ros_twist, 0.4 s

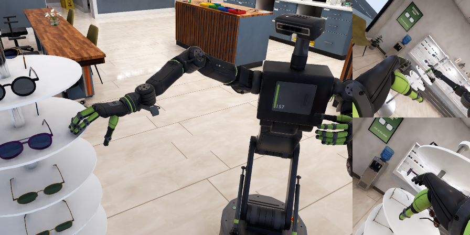R 688 -633 1206, 55 -40 -74, 59 -44 68, 96, tips 15 -12 123, 21 106 124, 3 106 125, -12 107 121, -28 104 102. L 432 42 1221, -8 -100 0, -99 8 -12, 96, tips 15 12 123, 21 -106 124, 4 -106 125, -13 -107 122, -28 -104 102. Camera 1326 -184 1685, -84 -24 -49, -27 96 0

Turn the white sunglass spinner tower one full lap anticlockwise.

right_twist: {linear: {x: -0.003, y: 0.006, z: -0.037}, angular: {x: 0.00, y: 0.00, z: 0.00}}
right_gripper: {position: 0.096}
right_thumb: {thumb_x: 0.000, thumb_y: 0.000, thumb_z: 0.000}
right_index: {index_x: 0.000, index_y: 0.000, index_z: 0.000}
right_middle: {middle_x: 0.000, middle_y: 0.000, middle_z: 0.000}
right_ring: {ring_x: 0.000, ring_y: 0.000, ring_z: 0.000}
right_little: {little_x: 0.000, little_y: 0.000, little_z: 0.000}
left_twist: {linear: {x: -0.003, y: 0.000, z: 0.001}, angular: {x: 0.00, y: 0.00, z: 0.00}}
left_gripper: {position: 0.096}
left_thumb: {thumb_x: 0.000, thumb_y: 0.000, thumb_z: 0.000}
left_index: {index_x: 0.000, index_y: 0.000, index_z: 0.000}
left_middle: {middle_x: 0.000, middle_y: 0.000, middle_z: 0.000}
left_ring: {ring_x: 0.000, ring_y: 0.000, ring_z: 0.000}
left_little: {little_x: 0.000, little_y: 0.000, little_z: 0.000}
